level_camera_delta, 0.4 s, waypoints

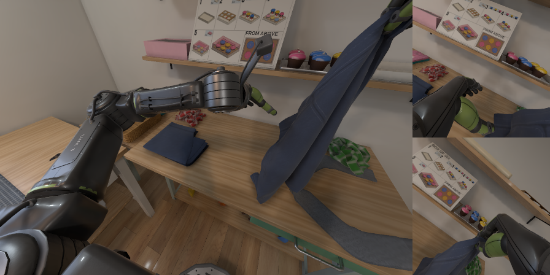R 322 1 314, 15 90 40, 32 -43 84, 0, tips 15 40 125, 22 51 126, 5 51 126, -12 47 122, -28 49 109. L 176 194 389, 83 53 18, 21 1 -98, 78, tips 15 0 125, 21 -93 125, 4 -93 125, -13 -94 122, -28 -95 107. Base. Head 20 40. Camera 1407, 0 65 76, 100 0 0

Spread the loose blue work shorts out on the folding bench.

R500499500t505535482i496479490m501489495r500500500l500500500 L494501498500500500501t500500500i500500500m500500500r500500500l500500500
